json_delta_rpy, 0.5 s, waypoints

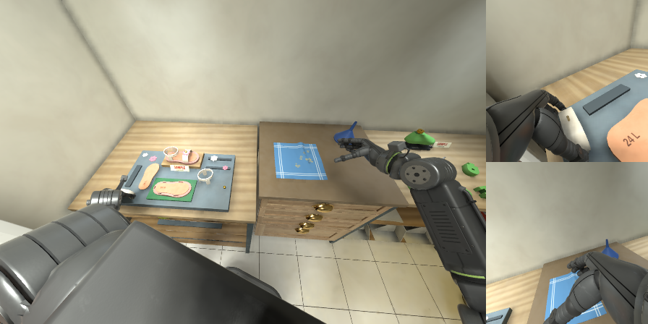R 579 -105 281, 3 84 -55, 100 -6 -5, 81, tips 13 -10 103, 18 89 104, 3 90 105, -11 90 102, -24 88 86. L 211 622 52, 42 12 -90, 25 -97 -2, 45, tips 13 2 105, 13 -75 106, 5 -36 55, -8 -34 50, -17 -33 46. Base. Camera 121 32 665, 57 26 -78, 41 -91 0

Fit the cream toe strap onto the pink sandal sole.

{"right": {"position": {"x": -0.2, "y": 0.2, "z": 0.1}}, "left": {"position": {"x": 5.6, "y": -8.7, "z": 27.1}, "rotation": {"roll": 0.0, "pitch": 0.1, "yaw": -10.5}, "grip": 0.37, "thumb": {"thumb_x": 0.0, "thumb_y": -19.1, "thumb_z": 0.0}, "index": {"index_x": 1.1, "index_y": 20.1, "index_z": -1.0}, "middle": {"middle_x": 0.0, "middle_y": -1.0, "middle_z": -1.8}, "ring": {"ring_x": 0.0, "ring_y": -0.9, "ring_z": -2.8}, "little": {"little_x": -0.3, "little_y": -1.0, "little_z": -1.8}}, "base": {"forward": 0.0, "left": -0.1, "turn_left": 0.0}}
